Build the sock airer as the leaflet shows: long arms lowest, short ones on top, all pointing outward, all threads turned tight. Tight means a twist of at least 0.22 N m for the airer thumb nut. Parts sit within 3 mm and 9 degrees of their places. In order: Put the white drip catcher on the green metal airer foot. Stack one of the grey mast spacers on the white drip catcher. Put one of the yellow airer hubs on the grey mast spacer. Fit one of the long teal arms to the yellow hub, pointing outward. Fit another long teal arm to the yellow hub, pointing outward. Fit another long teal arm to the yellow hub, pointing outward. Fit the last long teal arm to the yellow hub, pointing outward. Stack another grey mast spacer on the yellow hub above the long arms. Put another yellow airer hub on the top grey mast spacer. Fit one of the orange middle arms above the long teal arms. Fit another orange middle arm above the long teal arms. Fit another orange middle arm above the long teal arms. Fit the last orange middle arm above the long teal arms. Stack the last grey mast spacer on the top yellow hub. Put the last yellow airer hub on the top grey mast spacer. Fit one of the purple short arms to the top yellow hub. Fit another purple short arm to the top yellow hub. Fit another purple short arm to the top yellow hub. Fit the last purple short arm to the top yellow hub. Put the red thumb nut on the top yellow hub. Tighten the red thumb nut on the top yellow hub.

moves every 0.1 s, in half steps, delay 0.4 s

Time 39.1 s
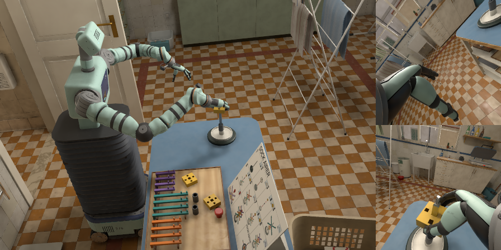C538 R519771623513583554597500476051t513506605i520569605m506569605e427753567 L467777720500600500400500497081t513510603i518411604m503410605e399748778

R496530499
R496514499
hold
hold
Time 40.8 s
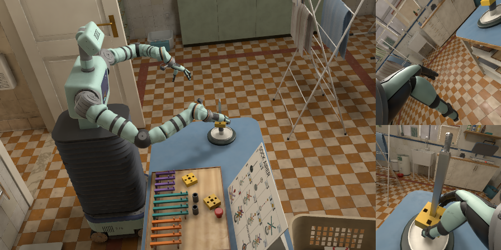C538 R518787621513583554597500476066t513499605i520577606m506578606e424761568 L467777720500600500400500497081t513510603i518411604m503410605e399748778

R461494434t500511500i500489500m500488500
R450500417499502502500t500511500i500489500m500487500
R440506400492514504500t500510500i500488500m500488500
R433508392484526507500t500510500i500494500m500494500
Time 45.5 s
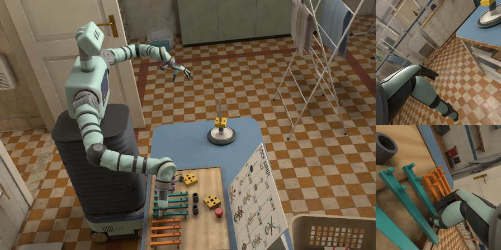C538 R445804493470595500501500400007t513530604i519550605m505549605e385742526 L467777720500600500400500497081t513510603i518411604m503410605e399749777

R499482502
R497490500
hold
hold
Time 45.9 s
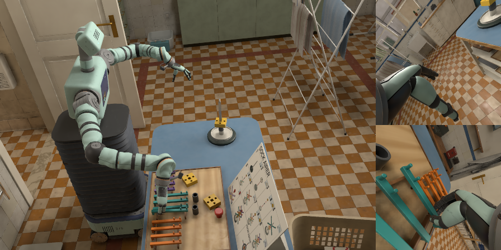C538 R445798494470595499501500400007t513529604i521549605m506549605e384739525 L467777720500600500400500497081t513510603i518411604m503410605e399748777

R503468513500492500500
R508440530500482500500
R523432566501466498500
R536438600501448498500
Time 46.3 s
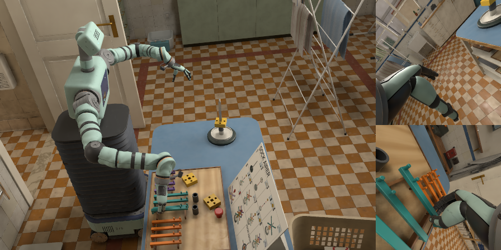C538 R444798493470595500501500400007t513529604i521549605m506549605e384738525 L467777720500600500400500497081t513510603i518411604m503410605e399748777

R543452620500436500500
R547466625500432500500
R548476623501430498500
R545482618503428500500
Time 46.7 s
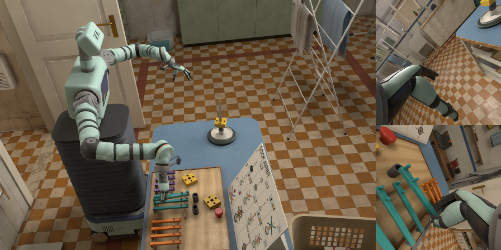C538 R450785506472596492526500403007t513529604i521549605m506549605e382731524 L467777720500600500400500497081t513510603i518411604m503410605e399748777

R543484617503426500500
R543486614503426497500
R541486610503426497500
R540488609503426500500
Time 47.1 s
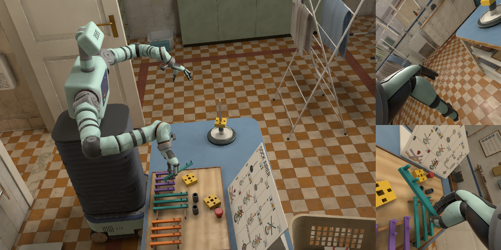C538 R460780532480595478571499430007t513529604i521549605m506549605e385732525 L467777720500600500400500497081t513510603i518411604m503410605e399748777

R542488608503426500500
R542488608503428497500
R541488607503426497500
R541488607503426500500
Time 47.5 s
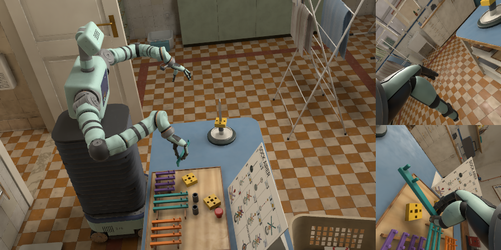C538 R470778556494596472597500478007t513529604i521549605m506549605e390739528 L467777720500600500400500497081t513510603i518411604m503410605e399748777

R544488610503426500500t502517494i498493498m499492497
R547488612504426498500
R550490615504426498500
R553490617501426498500e575528578
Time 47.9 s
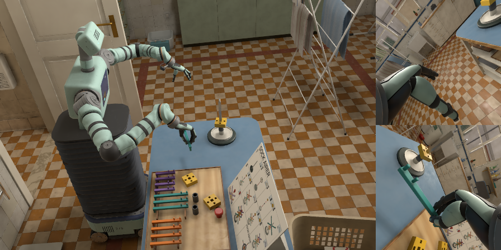C538 R480776579509596473595500532007t513529604i521549605m506549605e400746534 L467777720500600500400500497081t513510603i518411604m503410605e399748777

R556494620501430498500
R559498617504436498500
R551506595504448498500
R539514569501462498500
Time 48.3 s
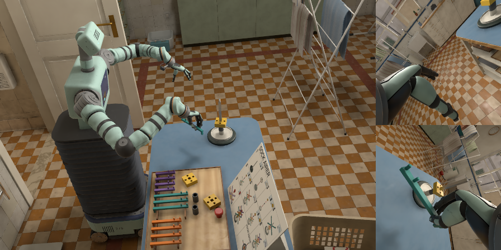C538 R491774604521596483564500577007t513530604i520550605m506549605e415751547 L467777720500600500400500497081t513510603i518411604m503410605e399748777

R526516540500476497500
R514514517501486498500
R505508504501494498500
R500502500
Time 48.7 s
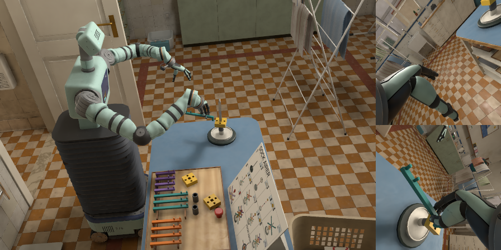C538 R503777625525597493530499596007t513530604i520550605m506549605e428752567 L467777720500600500400500497081t513510603i518411604m503410605e399748778

hold
hold
hold
hold
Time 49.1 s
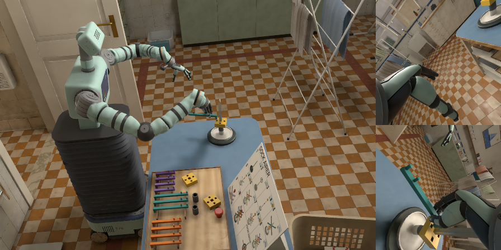C538 R505779627526596495523499597007t513530604i520550605m506549605e429753570 L467777720500600500400500497081t513510603i518411604m503410605e399748778

R498496499
R498496496
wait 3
R498498499500498500500
R498498499502496501500
